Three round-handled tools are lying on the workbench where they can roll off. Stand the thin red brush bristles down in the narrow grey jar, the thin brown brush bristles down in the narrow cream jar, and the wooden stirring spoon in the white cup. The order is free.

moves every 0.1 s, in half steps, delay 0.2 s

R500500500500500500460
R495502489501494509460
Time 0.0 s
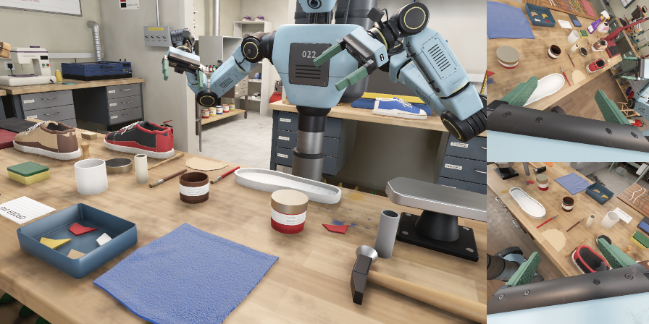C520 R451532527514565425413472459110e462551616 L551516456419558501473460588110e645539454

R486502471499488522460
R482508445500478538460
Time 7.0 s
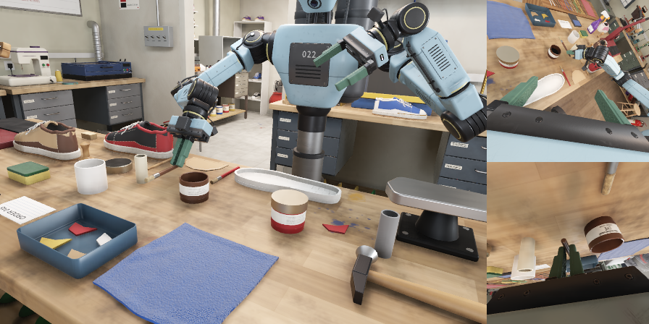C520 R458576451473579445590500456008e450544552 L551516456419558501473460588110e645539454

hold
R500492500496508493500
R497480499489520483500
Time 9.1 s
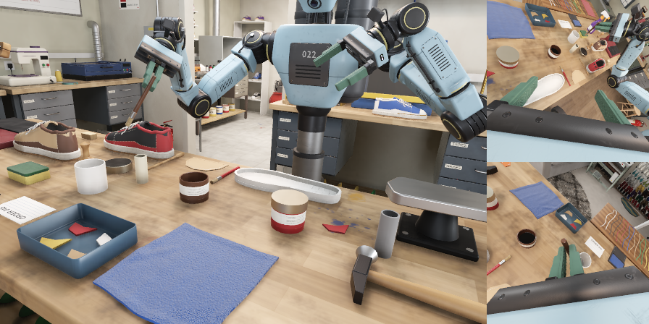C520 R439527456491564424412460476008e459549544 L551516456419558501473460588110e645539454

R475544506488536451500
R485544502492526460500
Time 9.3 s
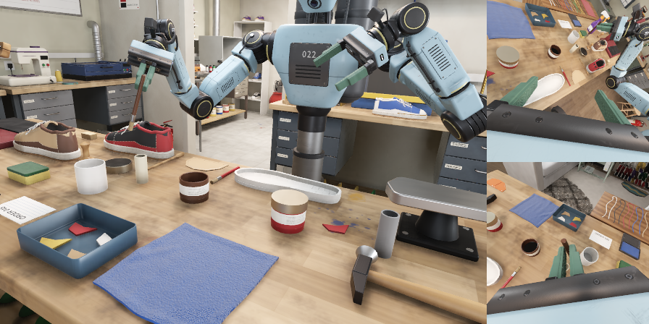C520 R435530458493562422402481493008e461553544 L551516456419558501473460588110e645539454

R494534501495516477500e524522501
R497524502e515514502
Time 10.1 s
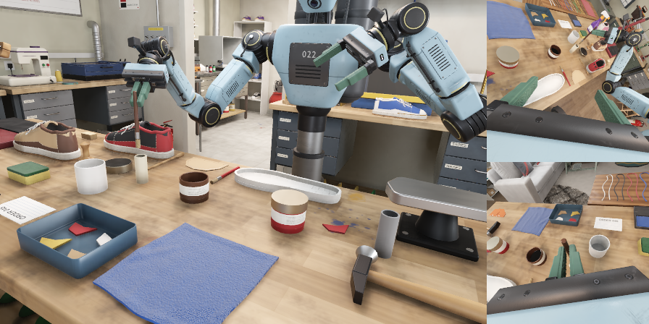C520 R433539458494559420400500507008e467558546 L551516456419558501473460588110e645539454

R504508495502500499500
R506514494
R506516494
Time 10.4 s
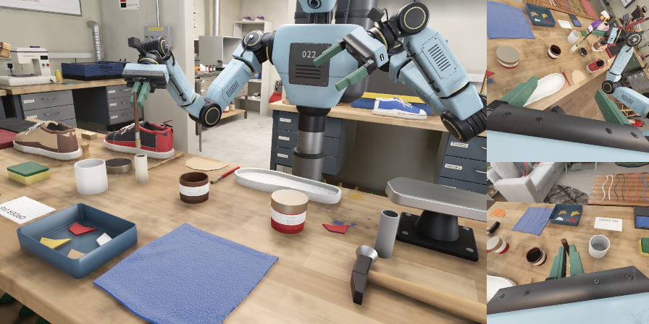C520 R433540458494560420400500507008e467559546 L551516456419558501473460588110e645539454

R504516495
R502520499
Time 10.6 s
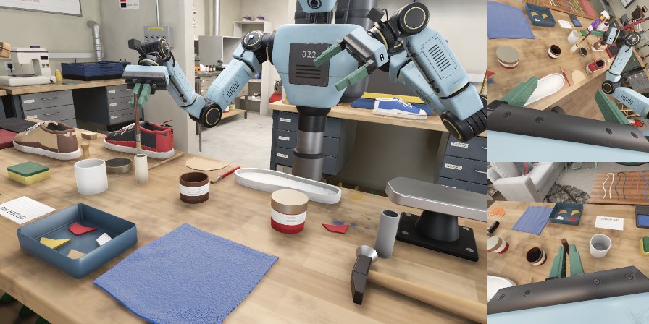C520 R433541457494560420400500507008e468559546 L551516456419558501473460588110e645539454

R500530500
R500538500
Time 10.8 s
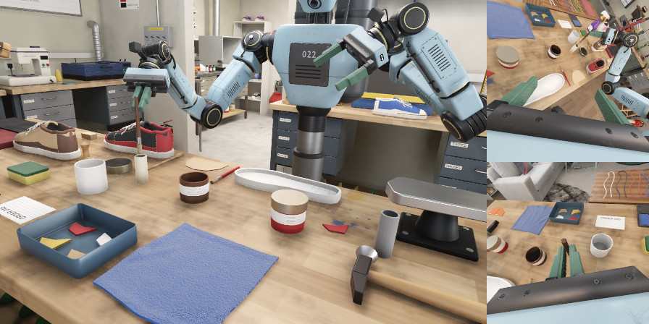C520 R434543457494560420400500507008e468560547 L551516456419558501473460588110e645539454

R500542500e517518513
R500542500e519518512
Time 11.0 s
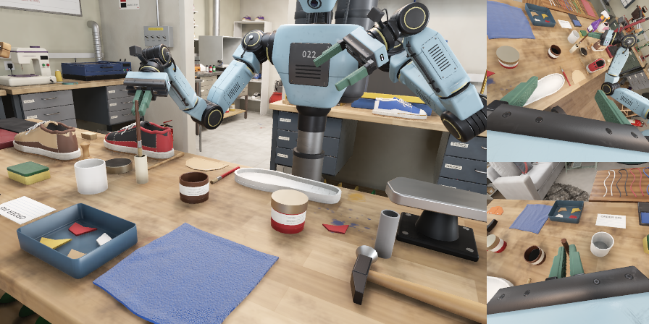C520 R434546457495560420400500507008e470562548 L551516456419558501473460588110e645539454

R500542500e515516512
R500542500e513514513
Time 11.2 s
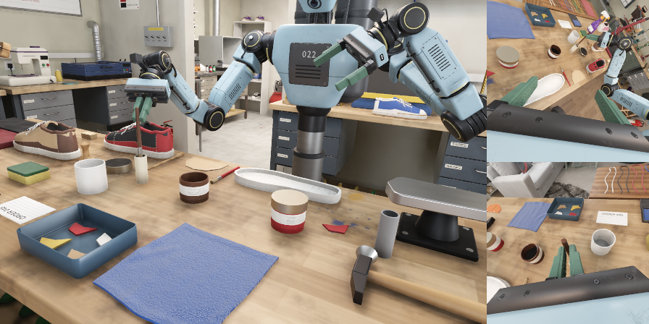C520 R434552457495560420400500507008e472564549 L551516456419558501473460588110e645539454

R500536500
R500526500
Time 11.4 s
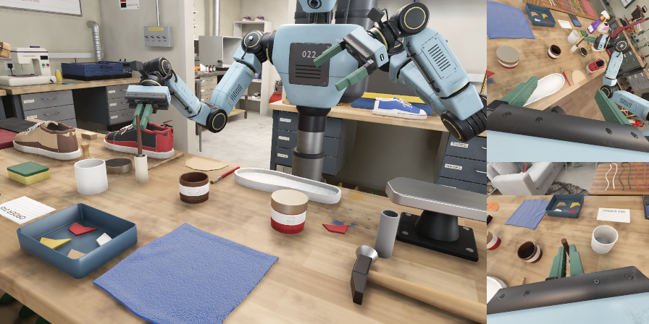C520 R434556457495560420400500507008e473566551 L551516456419558501473460588110e645539454

R501518502
R500512500
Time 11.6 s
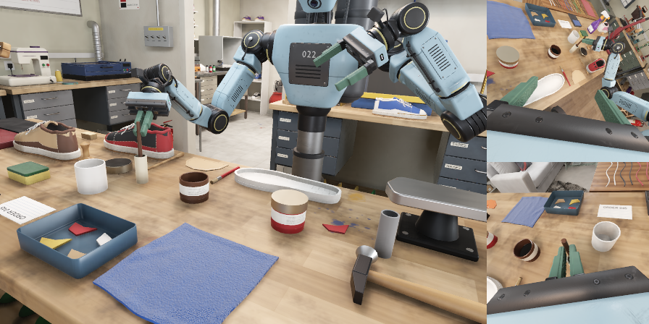C520 R434560457495560420400500507008e474566552 L551516456419558501473460588110e645539454

R500508500
hold
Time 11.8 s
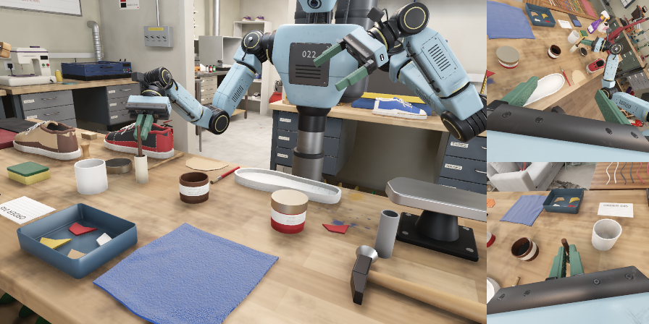C520 R434562457495560420400500507008e475567553 L551516456419558501473460588110e645539454

R500502500
hold
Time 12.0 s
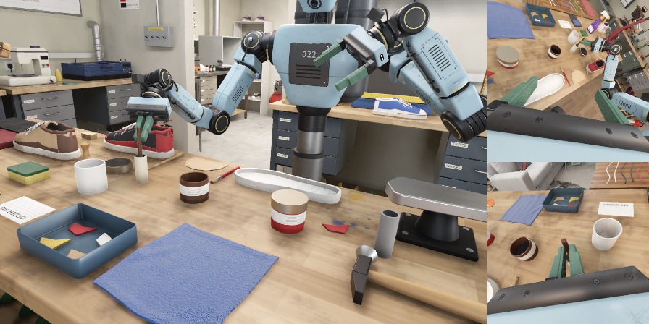C520 R434562457494560420400500507008e475567553 L551516456419558501473460588110e645539454

R500502500501500497532
hold
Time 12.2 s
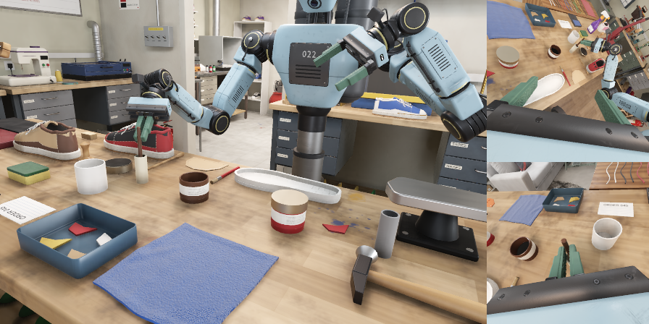C520 R434562457495560420400500507008e475567553 L551516456419558501473460588110e645539454

R500500500500500500500
hold
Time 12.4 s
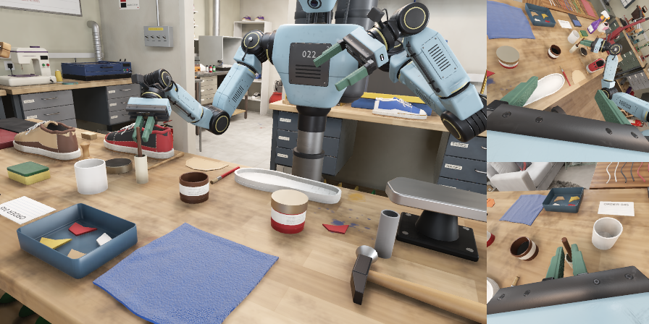C520 R434562457495560420400501507036e475567553 L551516456419558501473460588110e645539454

hold
R500492507
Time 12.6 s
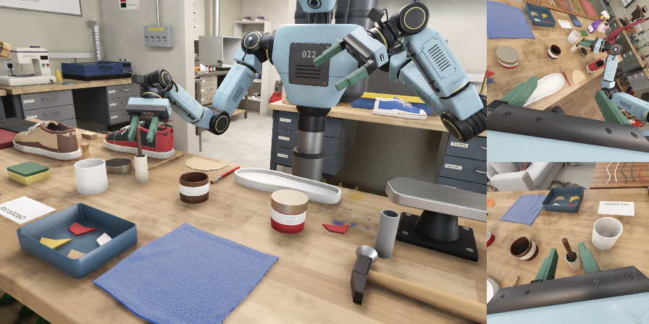C520 R434562457495560420400500507040e475567553 L551516456419558501473460588110e645539454

R501484516
R503476527
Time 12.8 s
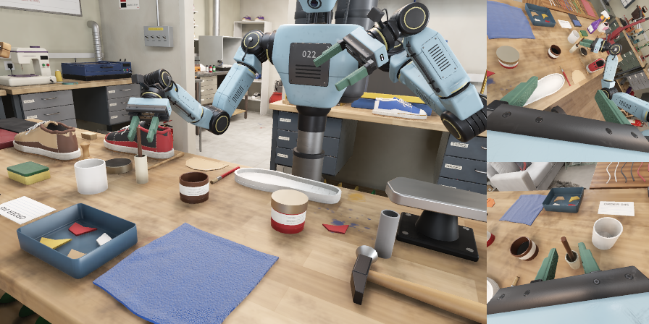C520 R434561458495560420400500507040e474567553 L551516456419558501473460588110e645539454

R501470535
R501472542506502499500e489498509
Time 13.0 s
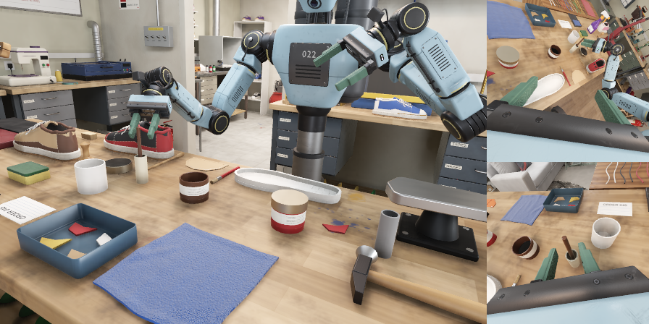C520 R434558461495560420400500507040e474567555 L551516456419558501473460588110e645539454

R501480547515504493500
R499496548526508488500
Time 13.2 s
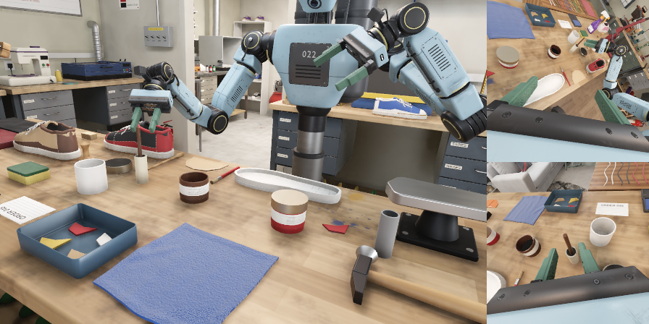C520 R434555465494561421400501508040e473567556 L551516456419558501473460588110e645539454

R500514549534510486500e460476516
R499532543540512484500e449470527
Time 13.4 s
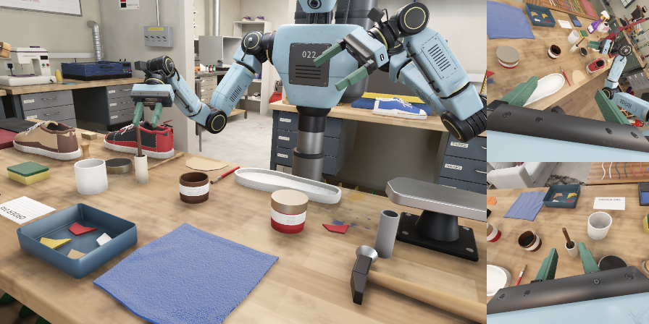C520 R434555470495568427401504511040e470566556 L551516456419558501473460588110e645539454

R497546533540514484490e449466525
R497554525540516484500e456466516
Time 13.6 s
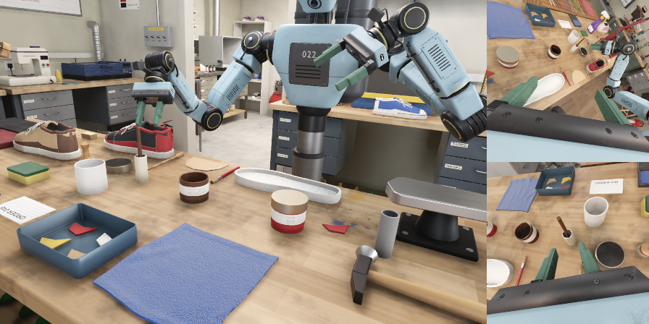C520 R434559476496581441402508518040e465562559 L551516456419558501473460588110e645539454

R498556520539518487500e459464507
R498554515540518489500e463462497
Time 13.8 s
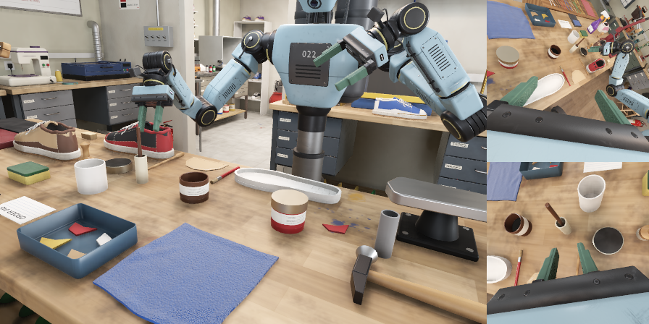C520 R434565479498589455404511526030e460559561 L551516456419558501473460588110e645539454

R499554513541518491500e468462487
R497554511540518492500e473462479
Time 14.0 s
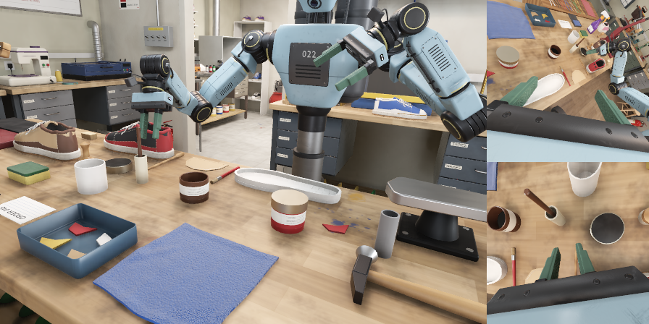C520 R434570480498594465406510532030e456555561 L551516456419558501473460588110e645539454

R499552510538518493500e479464473
R501546509535516495500e485468472
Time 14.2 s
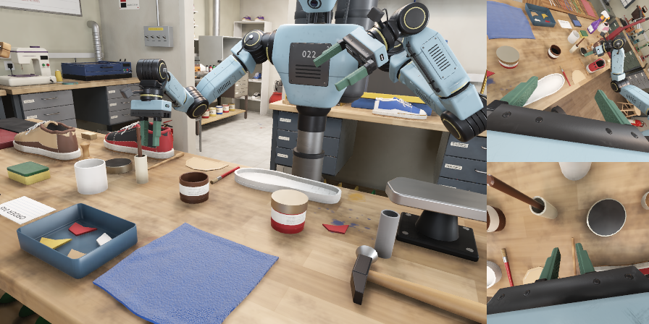C520 R433578482500599484409507542030e453551559 L551516456419558501473460588110e645539454

R500538507527512497500e491476478
R499526503513506499500e495486489
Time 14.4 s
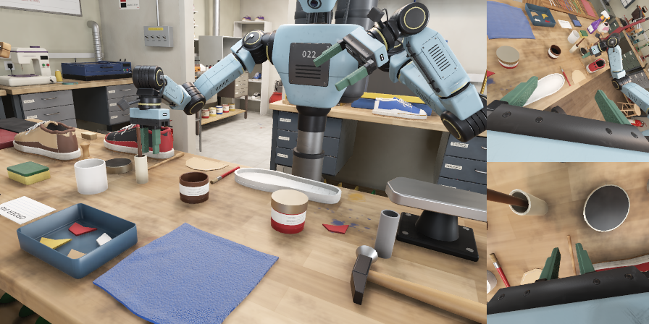C520 R433583483501600496412502548030e451547556 L551516456419559501473460588110e645539454

R498518501504502500500e494492499
R500510500
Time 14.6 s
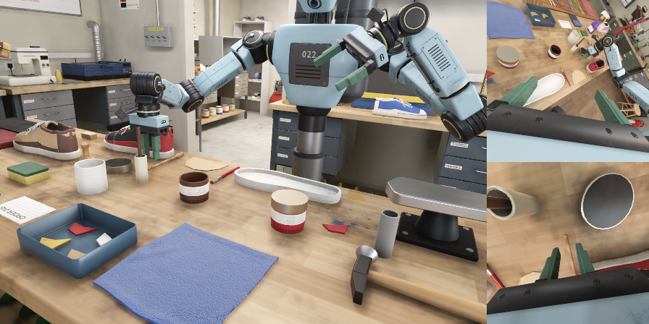C520 R433585483501600500413501549030e450545554 L551516456419559501473460588110e645539454

hold
R502500499
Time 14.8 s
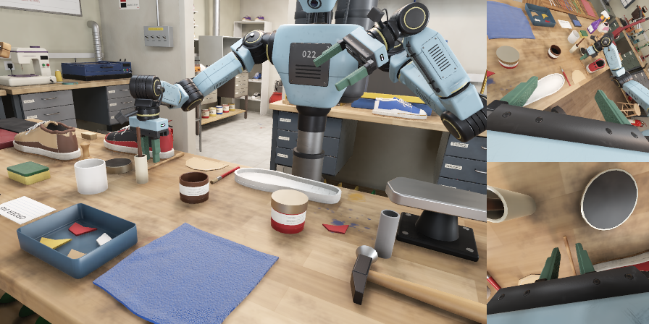C520 R433586483501600501413500549030e450545554 L551516456419558501473460588110e645539454

hold
hold
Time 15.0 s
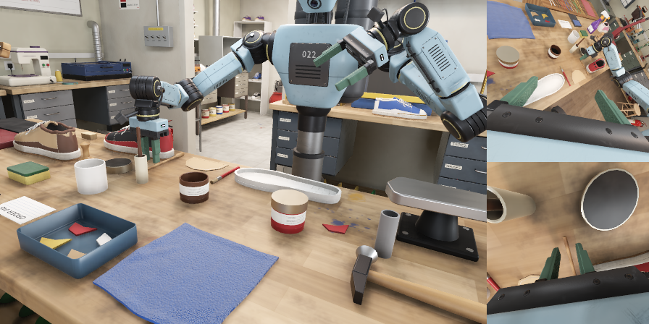C520 R433586483501600501413501549030e450545554 L551516456419558501473460588110e645539454

R499502498
R498506497e496494500
R500510496e494490501
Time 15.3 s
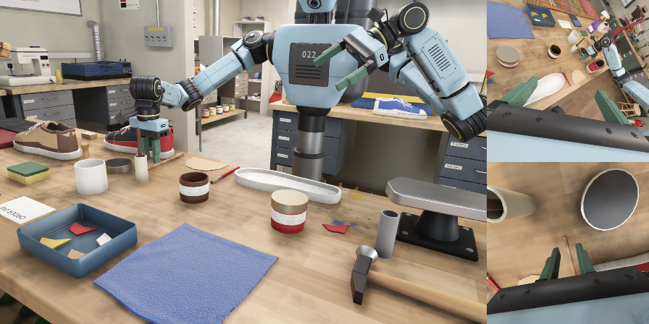C520 R433586483501600500413501549030e450545554 L551516456419558501473460588110e645539454

R498510497e495492503
R498508497499500503500e497496502
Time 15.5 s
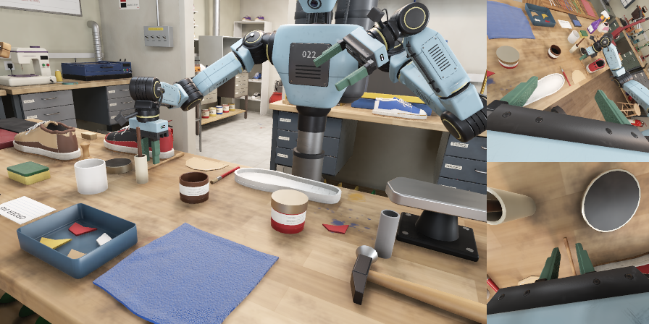C520 R433588482501600500413501549030e449544554 L551516456419558501473460588110e645539454

R498508497
R499508498
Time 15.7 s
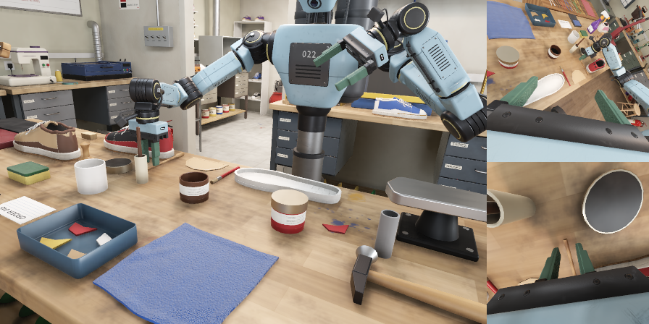C520 R433588482500600500413500549030e449543555 L551516456419558501473460588110e645539454

R499510498
R500510500
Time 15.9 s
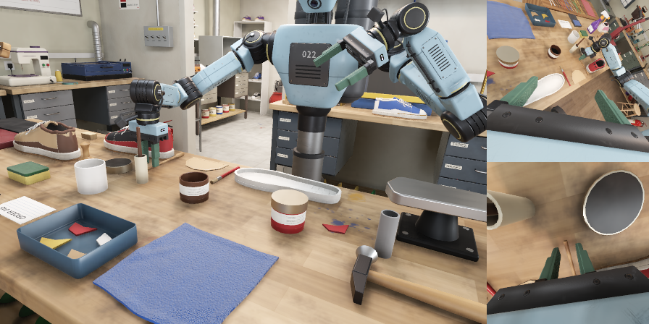C520 R433589482500600500413500549030e449543554 L551516456419558501473460588110e645539454

R500510500
R500508500
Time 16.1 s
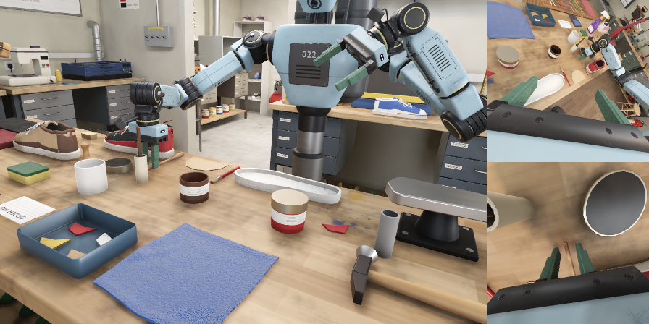C520 R433591482500600500413500549030e449544554 L551516456419558501473460588110e645539454

R500508500
R500508500
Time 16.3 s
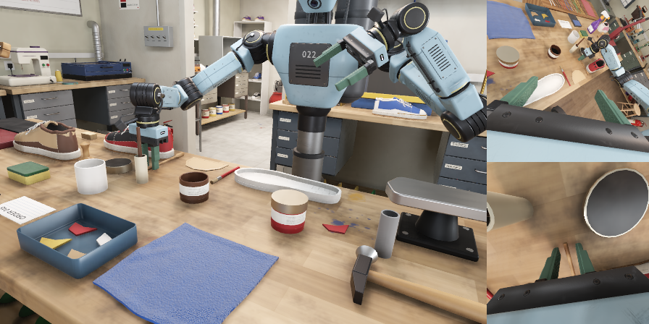C520 R433591482500600500413500549030e449544554 L551516456419558501473460588110e645539454

R500508500
R500500500
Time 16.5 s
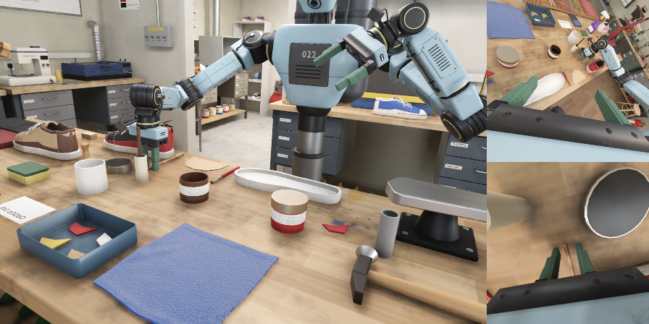C520 R433592482500600500413500549030e449544554 L551516456419558501473460588110e645539454

hold
hold
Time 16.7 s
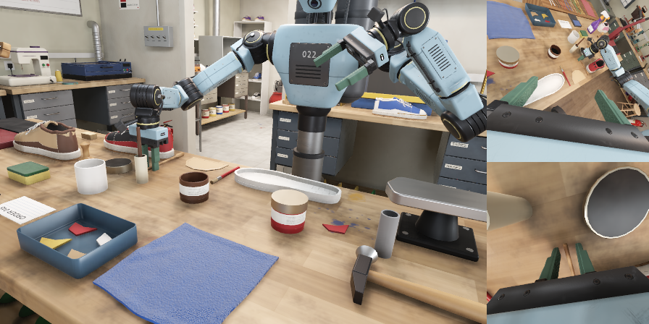C520 R433592482500600500413500549030e449544554 L551516456419558501473460588110e645539454

hold
hold
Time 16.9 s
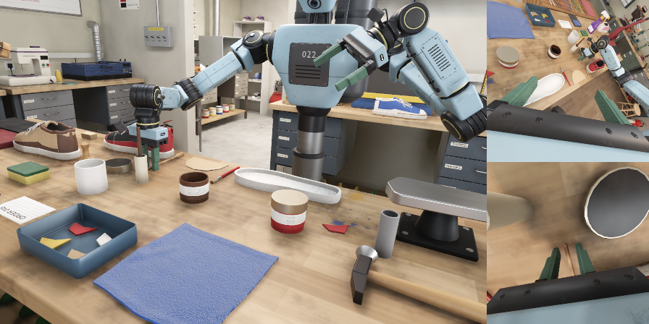C520 R433592482500600500413500549030e449544554 L551516456419558501473460588110e645539454

hold
R500500500500500500470
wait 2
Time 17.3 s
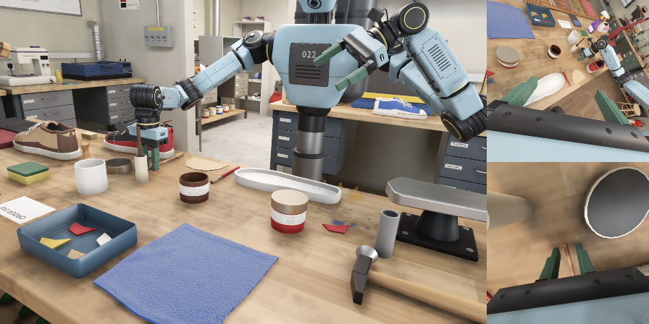C520 R433592482500600500413500549028e449544554 L551516456419558501473460588110e645539454

hold
hold
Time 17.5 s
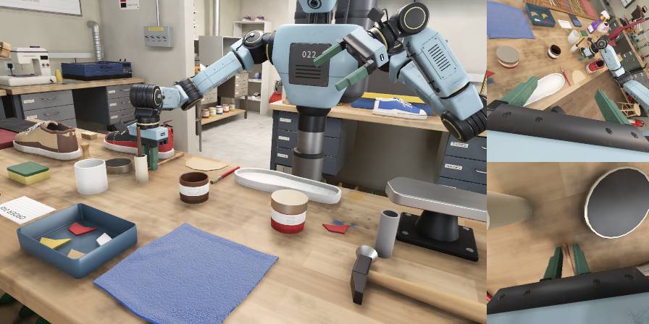C520 R433592482500600500413500549007e449544554 L551516456419558501473460588110e645539454

hold
R500498500
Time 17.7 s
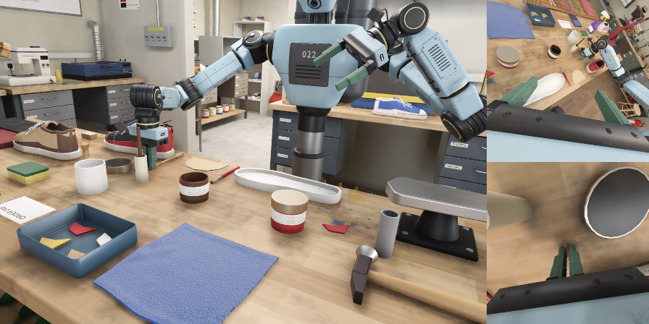C520 R433592482500600500413500549006e449544554 L551516456419558501473460588110e645539454

R500490500
R500476500
R503450498
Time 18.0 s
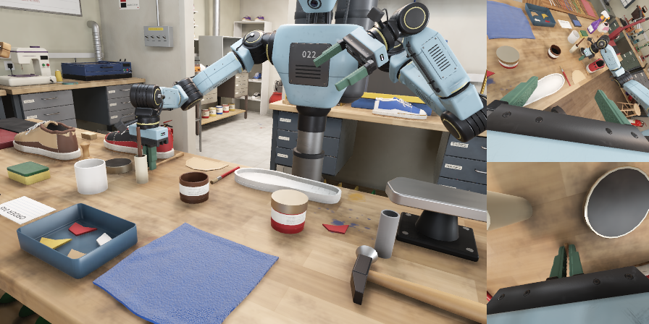C520 R433591482500600500413500549006e449544554 L551516456419558501473460588110e645539454

R507424496e482468495
R510414496e473450495
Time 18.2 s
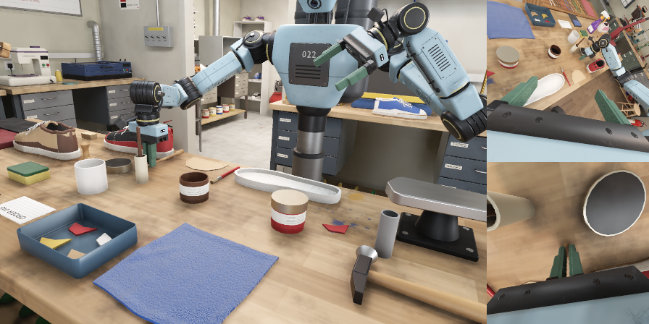C520 R433584481499600500413500549006e448542554 L551516456419558501473460588110e645539454

R510416496e469436496
R507414496e471432495
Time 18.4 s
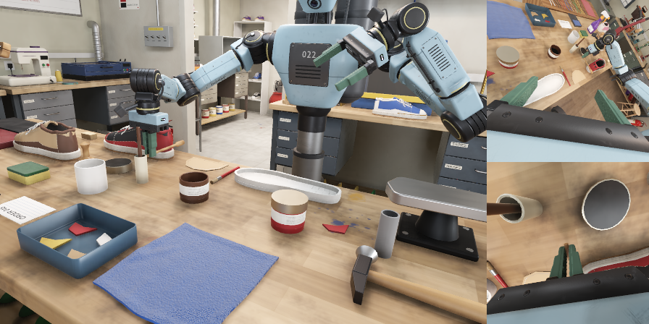C520 R434576481499600500413499549006e445537554 L551516456419558501473460588110e645539454

R508420497e475432497
R506452499e485456498
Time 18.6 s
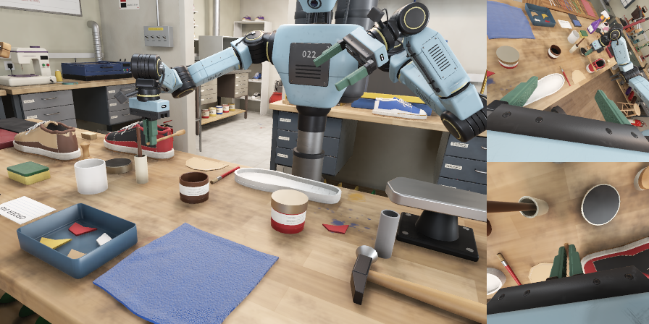C520 R435565481499600500413499549006e442529553 L551516456419558501473460588110e645539454

R502484499
hold
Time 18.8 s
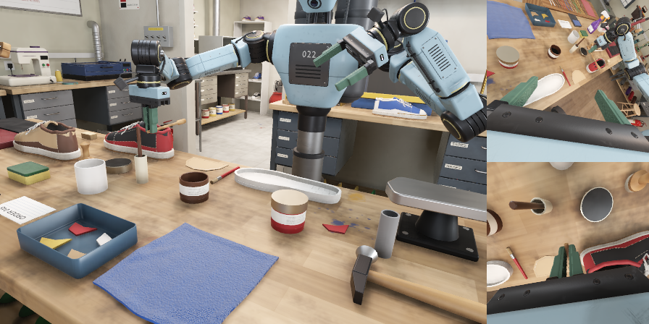C520 R435561480499600500413499549006e440524553 L551516456419558501473460588110e645539454

hold
R499488494492496498500e495492510
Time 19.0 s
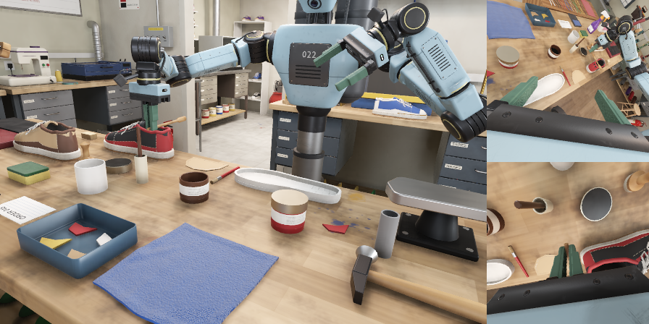C520 R435561480500600500413500549006e440524553 L551516456419559501473460588110e645539454

R494476487483492499500e488480522
R488462477473488498500e487480525
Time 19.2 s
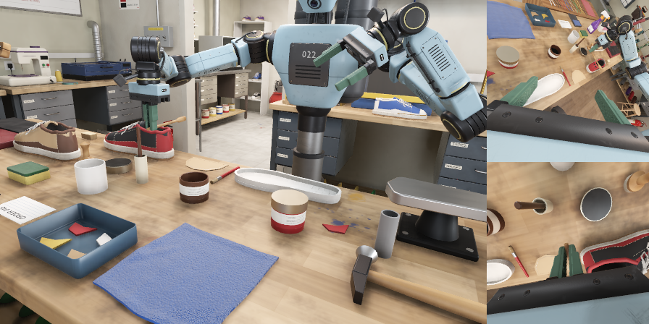C520 R435559479500600496412502547006e440523554 L551516456419558501473460588110e645539454

R483456466466484498500
R478452457462482500500
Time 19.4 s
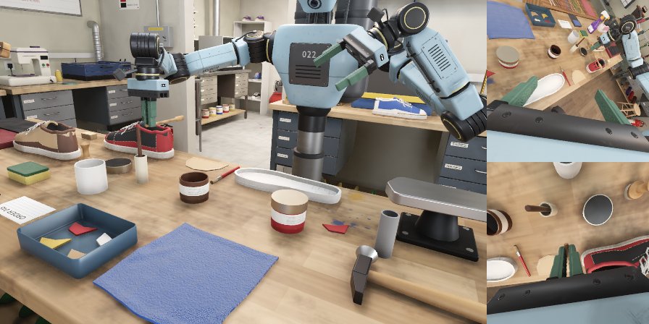C520 R434556478501599488410506544006e438521556 L551516456419558501473460588110e645539454

R474454455461482501500
R473460453461484501500
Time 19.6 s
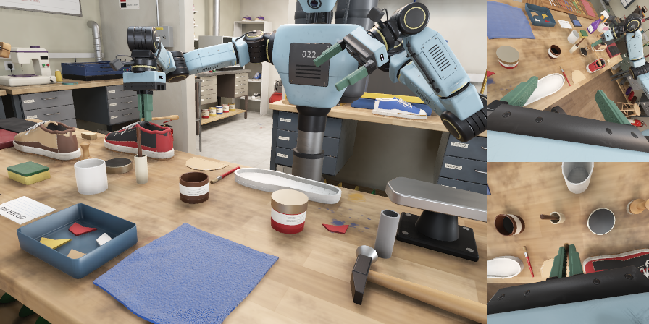C520 R432550473502597474408512536006e437520558 L551516456419558501473460588110e645539454

R473464449462484503500
R470464448461484506500
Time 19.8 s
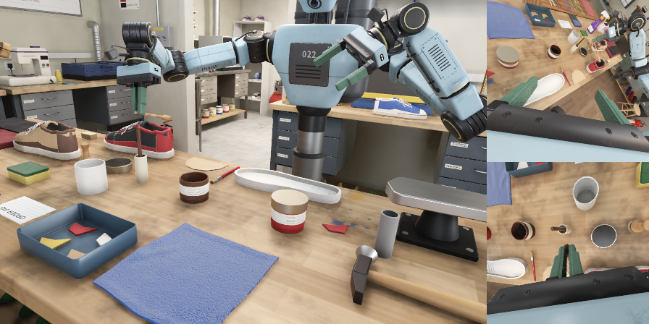C520 R429546468504592461405516528006e437520559 L551516456419558501473460588110e645539454

R469466446461486506500
R470470448461488506500
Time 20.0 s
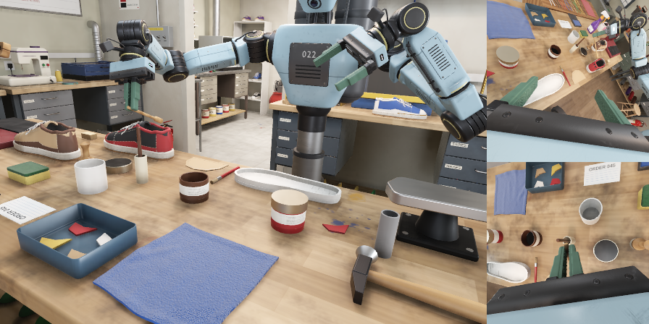C520 R425542462505585448404518519006e437520560 L551516456419558501473460588110e645539454

R469470446460488508500
R468472445459488509500
